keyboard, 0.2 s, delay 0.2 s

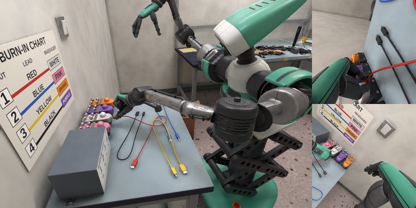R -47 121 915, 0 100 0, -97 0 -24, 96, tips 15 -12 123, 21 106 124, 4 106 125, -13 107 122, -28 104 102. L -195 432 663, -67 74 -9, 15 1 -99, 0, tips 16 -38 124, 16 -58 127, 7 -45 63, -10 -43 56, -22 -41 51. Base. Camera 489, -2 49 87, 100 4 0

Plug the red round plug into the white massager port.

L> a2 s2
